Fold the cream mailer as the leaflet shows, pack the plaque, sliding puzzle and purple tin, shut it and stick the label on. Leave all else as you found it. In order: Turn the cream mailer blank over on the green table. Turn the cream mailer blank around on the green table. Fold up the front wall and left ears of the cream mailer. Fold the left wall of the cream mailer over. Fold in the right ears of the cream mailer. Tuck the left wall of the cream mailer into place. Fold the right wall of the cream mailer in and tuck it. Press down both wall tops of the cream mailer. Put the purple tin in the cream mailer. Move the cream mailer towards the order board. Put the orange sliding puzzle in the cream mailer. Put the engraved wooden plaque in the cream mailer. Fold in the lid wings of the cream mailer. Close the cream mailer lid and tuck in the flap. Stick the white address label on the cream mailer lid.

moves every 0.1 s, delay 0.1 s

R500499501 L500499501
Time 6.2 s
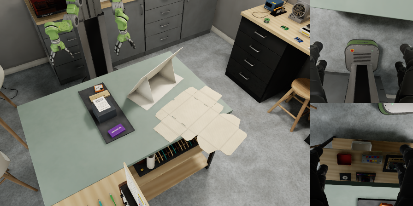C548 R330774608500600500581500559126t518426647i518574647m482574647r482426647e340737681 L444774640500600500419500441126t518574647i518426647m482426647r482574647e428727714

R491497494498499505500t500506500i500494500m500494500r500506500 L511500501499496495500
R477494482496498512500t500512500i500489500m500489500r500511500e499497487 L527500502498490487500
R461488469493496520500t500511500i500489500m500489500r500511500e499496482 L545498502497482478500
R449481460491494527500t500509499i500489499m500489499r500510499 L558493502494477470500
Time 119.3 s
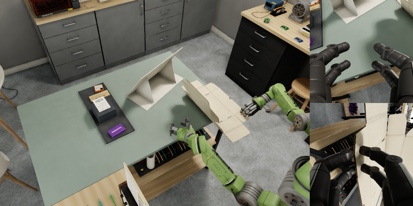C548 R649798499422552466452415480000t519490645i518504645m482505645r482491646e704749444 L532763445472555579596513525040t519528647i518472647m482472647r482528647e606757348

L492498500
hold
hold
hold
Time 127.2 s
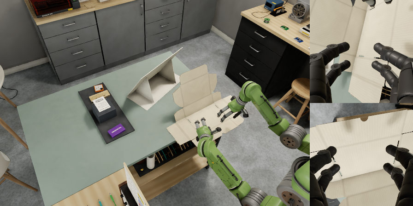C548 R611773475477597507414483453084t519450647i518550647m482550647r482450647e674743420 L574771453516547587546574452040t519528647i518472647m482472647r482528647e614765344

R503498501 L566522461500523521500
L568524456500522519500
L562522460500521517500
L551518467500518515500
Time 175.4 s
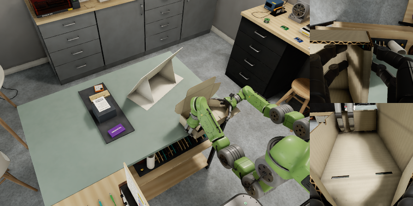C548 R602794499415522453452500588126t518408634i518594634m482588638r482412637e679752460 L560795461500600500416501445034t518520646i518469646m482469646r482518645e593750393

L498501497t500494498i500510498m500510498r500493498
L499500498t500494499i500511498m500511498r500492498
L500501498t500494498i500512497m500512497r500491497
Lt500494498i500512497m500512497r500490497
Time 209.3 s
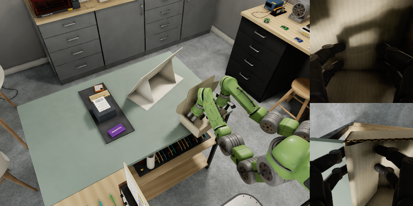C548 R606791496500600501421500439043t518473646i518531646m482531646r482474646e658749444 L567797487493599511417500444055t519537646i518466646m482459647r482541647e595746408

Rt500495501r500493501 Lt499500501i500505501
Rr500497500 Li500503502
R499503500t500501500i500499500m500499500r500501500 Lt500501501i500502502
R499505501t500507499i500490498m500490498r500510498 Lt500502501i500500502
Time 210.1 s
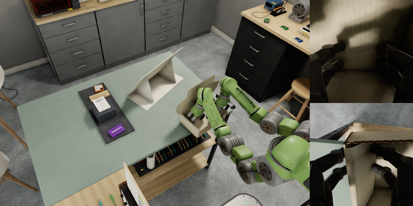C548 R606793497500600500421500439034t518475646i518525646m482525645r482476645e658750444 L567797487493599511417501444056t518537646i518465646m482459647r482541647e595746408

R503503501t500506499i500492499m500492499r500509499 L500478497t500496500i500505500m500503500r500497500
R504503500t500507499i500491498m500491498r500510498 L501471498t500495500i500506499m500505500r500495500
R504504500t500507499i500491498m500490498r500510498 L502468499500500500500
R504504500t500507498i500489496m500489496r500511497 L504469502501500497500t500495499i500506499m500505500r500495500
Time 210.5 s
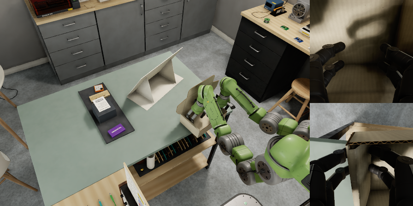C548 R607794498500600501421500439023t518480645i518519645m482520645r482481645e659751444 L567789486493599511417500444055t518537647i518466647m482461647r482539647e595744407

R504505501i500487496m500487496r500511497 L506473504502500494500t500494500i500505500m500505500r500495500
R504505501t500507497i500486495m500486495r500512496 L509479507503499490500i500505500m500505500r500495500
R504505501t500508497i500485495m500485495r500513495 L514483510505499486500t500495500i500505500m500505500r500495500
R503506500m500484494r500514495 L516486513506499484500t500494500i500505500m500505500r500495500
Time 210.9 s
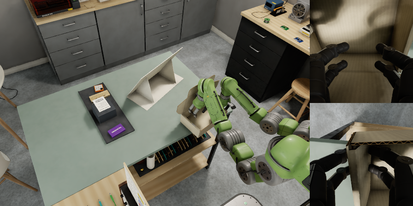C548 R608795499500600501421500439021t518482645i518518645m482519645r482482645e659751444 L570778487501599513418508444043t518531647i518472647m482467647r482533647e594737409

R503507500t500509497i500483494m500482494r500515495 L517488514506499483500t500494500i500505500m500505500r500495500
R502507499t500510496i500482493m500481493r500516494 L518490515506498484500t500495500i500505500m500505500r500495500
R502507499499500500500t500511496i500481493m500480493r500518494 L519493516507499485500t500494500i500505500m500505500r500495500
R503508499497500503500t500512496i500480493m500480492r500519493 L520496518507499487500t500494500i500505500m500505500r500495500
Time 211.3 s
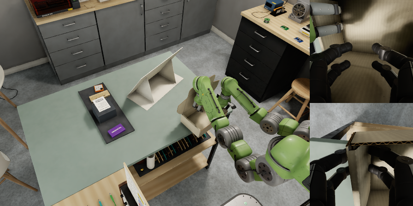C548 R608795499500600501421500439020t518482645i518518644m482518644r482483644e660752444 L577773493523595521424531444031t518524647i518477647m482473647r482527647e590733410

R503508499495500505500i500479492m500479491r500520492 L521498520507500489500t500495500i500505500m500505500r500495500
R503507500493500506500t500513495i500478491m500478491r500521491 L522500522507500490500t500494500i500505500m500505500r500495500
R503507499493500507500t500513495i500477490m500477490r500521491 L523503524507500491500t500495500i500505500m500505500r500495500
R502507499494500507500 L523504524506500492500t500495500i500505500m500505500r500495500
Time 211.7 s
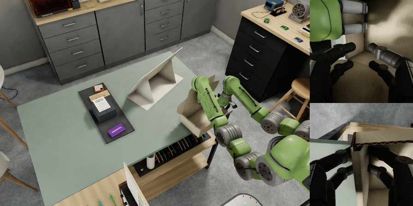C548 R609795499493600496421492439015t518485644i518515644m482516644r482485643e662752445 L587771502539587530431549447018t518518647i518483647m482478647r482522647e590733413

R501506498494500507500t500510496m500481491r500518493 L522505522506500492500t500495500i500505500m500505500r500495500
R501504498493500507500t500512496i500480491m500480491r500520493 L518511517505499494500t500495500i500505500m500505500r500495500
R501504498494500507500i500479490m500478489r500520492 L512517512504499497500t500495500i500505500m500505500r500495500
Rt500513495i500477488m500476488r500521491 L506513506502500499500t500495500i500505500m500505500r500495500
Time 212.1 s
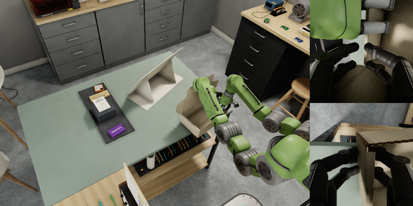C548 R609796500483598488422479441004t518490642i518510642m482510643r482491641e665752447 L596774511548580536437560451006t518511647i518489647m482484647r482516647e591734416

Rt500513494i500475486m500474486r500522490 Lt500495500i500505500m500505500r500495500
Ri500473484m500472484r500522489 L500500499t500496500i500504500m500505500r500495500
Rt500514493i500472484m500472483r500523488 Lm500505500r500495500
Rt500515493i500472483m500471482r500524488 Lm500505500r500494500
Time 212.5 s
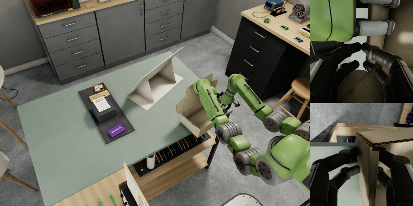C548 R609795500480597486423475441004t518491642i518510643m482511643r482491641e666752447 L598777513549579537437561452000t518506647i518493648m482490647r482510647e592735416

L500500499t500497498i500504498m500502499r500498499
L500500498t500494498i500509497m500505498r500495498
Lt500495498i500508497
L500499498t500495498i500508497
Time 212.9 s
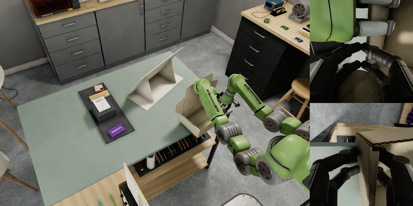C548 R609795500480597486423475441004t518491642i518510643m482511643r482491641e666753447 L598777513549579537437561452000t518506647i518493648m482493646r482507647e592735416

hold
Li500507497r500496498
Lt500496498
Ri500471482m500470481
Lm500504498
L500504500
L500510501500499500500
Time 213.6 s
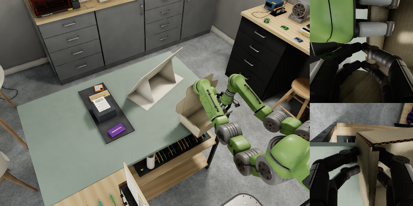C548 R609795500480597486423475441004t518491642i518510643m482511643r482491641e666752447 L598777512549579537437561452000t518506647i518494648m482493646r482506646e592735416

L499513501500498500500
Rt500514493i500472483m500471482r500523489 L498512499t500497498i500506497
Rt500507497i500486493m500485493r500512495 L498514497t500488493i500522488m500519490r500483491
Rt500500499i500500501m500500501r500501500 L498514497t500480487i500536476m500533479r500472482
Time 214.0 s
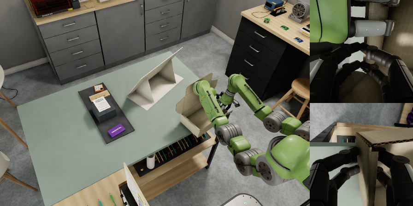C548 R609795500480597486423476441004t518491643i518510643m482510643r482491642e666752448 L597779513548579539438562451000t519502645i518491648m482492646r482504645e592736416

Rt500499500i500501500m500501500r500501500 L498513497t500478485i500542470m500538474r500469478
Rt500501500i500499499m500499499r500500501 L498513498
Rt500501500r500501500 L499512498
R499502498499499500500 L499512498t499481488r500472481
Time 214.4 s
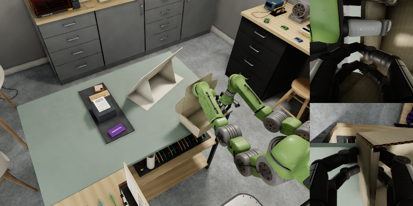C548 R609796499480597486423475441007t518489643i518512644m482513644r482490642e666753448 L597781513548578539438562451000t519498642i518491648m482491646r482500642e591737415

L499512498t499481488i500543470
R499502499i500497499 Lm500539473
Rm500497499 Lt499483491i500540474m500535477r500477485
Ri500496499r500503500 Lt499487494i500535480m500530483r500482490
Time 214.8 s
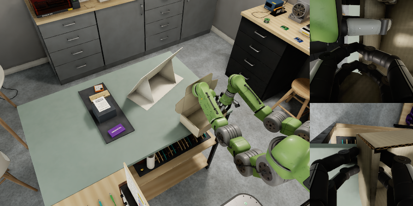C548 R609796499480597485423475441007t518490643i518512644m482512644r482490642e666752448 L596781512548578539438562452000t519497642i518490648m482491647r482499642e591737415

Rt500502500 Lt499491497i500529485m500524488r500487494
Rm500496499 Lt499497499i500524489m500518492r500493498
Rt500501500m500497499r500503499 Lt499501501i500518493m500512495r500499501
R499501499t500494500i500504499m500505499r500496500 L500501498i500518493m500512495
R499499499t501485503i500512501m500513501r500486503 L500485498i500519492m500513494r500498500
R499496499t501481503i500516501m500516501r500481503 L497473494499500501500t500505501i500513494m500508496r500502501
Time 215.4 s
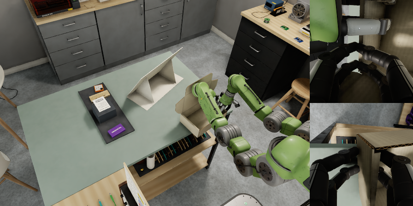C548 R609796499480597485423475441009t518489643i518513644m482513644r482489642e666752448 L596781512548578539439562451000t519498644i518489649m482490648r482501643e591737415

R499492498t500488502i500513502m500512502r500486503 L492466487499500502500t500521503i500490499m500487500r500520504
R500483496503500497500t500496501i500506502m500506502r500493502 L486473475497500504500t500536502i500467499m500467500r500539503
R500472496507499492500 L480483466496501505500t500538501i500460499m500461500r500541501
R500465497507499491500i500500501 L475490462495501506500t500528499
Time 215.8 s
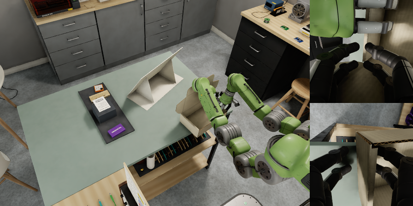C548 R609793499481597486423476441040t519472646i518528646m482528646r482473646e665751447 L593770508546581537437559449022t519520648i518483648m482481647r482519648e591734413

R499464499505499494500t500499500i500501500m500501500r500499500 L472494461494500506500
R499467500503501496500t500493500i500507500m500507500r500493500 L472495463493500507500
R500472500501504497500t500487500i500513500m500512500r500488500 L472496464492500509500
R500481501500509498500t500484500i500517500m500516500r500484500 L472498465490501511500
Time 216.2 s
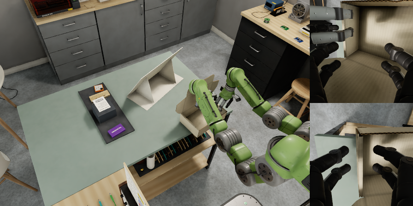C548 R609779499491599493422489439043t519470646i518529647m482530647r482470646e661743447 L581767492538587531432549446079t519548647i518453647m482453646r482547647e589734405

R499490502500514499500t500486500i500515500m500514500r500486500 L470500465488501513500
R498496502501518499500 L472502468488498514500
R498497502501519498500r500495500 L474502472488495512500
R498498502500519498500m500502500 L481502478490490509500
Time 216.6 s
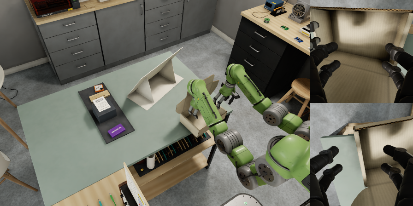C548 R608774500492600495412491454078t519453646i518547647m482546647r482454647e660738448 L568767479522596518425528440080t519548647i518452646m482452646r482548647e588732402

R498499502500519498500 L488502486493483505500
R498499502500519498500 L495503492495478503500
R498498502501519499500 L497503495495476501500
R498498503501519499500 L498502496496476501500
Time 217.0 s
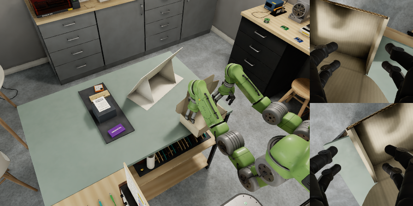C548 R607774502495600497402494480080t519452646i518548647m482548647r482452647e659735448 L562769472510599511439515422080t519548647i518452646m482452646r482548647e589730400

R498498502500519499500 L497502496496475501500
R498498502500519498500 L497503496496475501500
R498498502500519498500 L497502496496476501500
R498498502501519499500 L498502496497476501500
